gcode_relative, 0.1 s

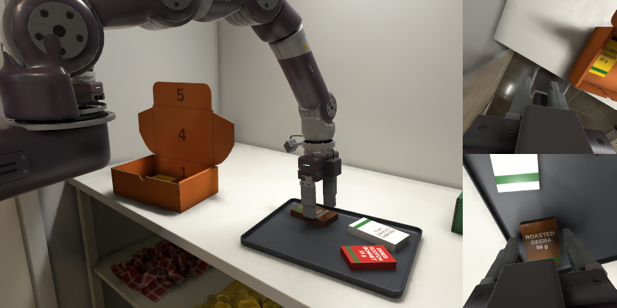R 507 -410 37, -2 -9 -100, -97 23 0, 76. L 404 244 181, -1 0 -100, 16 -99 0, 31. Base. Camera -203 -615 362, 82 51 -27, 53 -85 -1

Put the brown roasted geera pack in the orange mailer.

T1 G91 G1 X-0.1 Y-0.5 Z-4.2
